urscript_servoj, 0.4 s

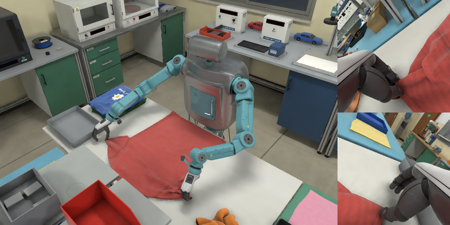R joints 56 35 -39 69 20 -57 57, 697 -366 21, 22 8 -97, 86 -49 16, 45, tips 14 17 125, 21 77 125, 4 77 125. L joints 57 34 -41 76 24 -70 44, 665 323 24, 4 1 -100, -95 -31 -5, 0, tips 15 -34 124, 21 -50 126, 5 -49 126. Torso joints 250. Base. Camera 1309 896 1204, -55 -58 -60, -70 72 -4
servoj([0.9824, 0.6157, -0.6885, 1.2076, 0.3559, -0.9978, 0.9899]) # right
rq_move(136) # right
set_thumb([0.014, 0.017, 0.125]) # right
set_index([0.021, 0.077, 0.125]) # right
set_middle([0.004, 0.077, 0.125]) # right
servoj([0.9983, 0.5868, -0.7072, 1.3260, 0.4197, -1.2184, 0.7665]) # left
rq_move(254) # left
set_thumb([0.015, -0.034, 0.124]) # left
set_index([0.021, -0.050, 0.126]) # left
set_middle([0.005, -0.049, 0.126]) # left
set_torso([0.250])
set_base([0.000, 0.000, 0.0000])

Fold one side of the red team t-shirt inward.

servoj([1.0244, 0.6565, -0.7103, 1.2794, 0.4144, -1.0696, 0.9661]) # right
rq_move(168) # right
set_thumb([0.015, 0.021, 0.125]) # right
set_index([0.021, 0.073, 0.125]) # right
set_middle([0.004, 0.073, 0.125]) # right
servoj([0.9976, 0.5857, -0.7079, 1.3230, 0.4187, -1.2160, 0.7663]) # left
rq_move(255) # left
set_thumb([0.019, -0.067, 0.110]) # left
set_index([0.018, -0.029, 0.115]) # left
set_middle([0.005, -0.036, 0.119]) # left
